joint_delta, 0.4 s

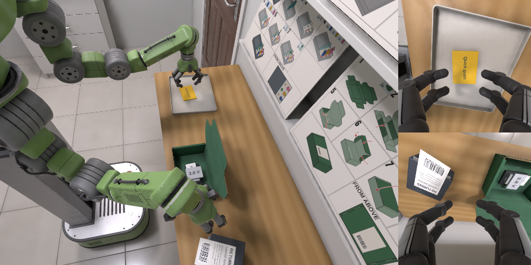R joints 34 -11 75 67 77 -147 -66, 503 -399 192, 40 7 -92, -17 98 0, 44, tips 18 -30 147, 18 30 147, -18 30 147, -18 -31 147. L joints 9 2 64 44 56 -143 -127, 548 268 75, 0 -1 -100, 99 11 0, 56, tips 18 36 137, 18 -36 137, -18 -36 136, -18 36 137. Torso joints 632. Base. Camera 400 -594 862, 15 57 -81, 98 -20 4

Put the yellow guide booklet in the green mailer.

R500500500500500500500499i500500500m500500500r500500500 L500500472514480527480507t500503505i500496505m500496506r500504505 B500500500
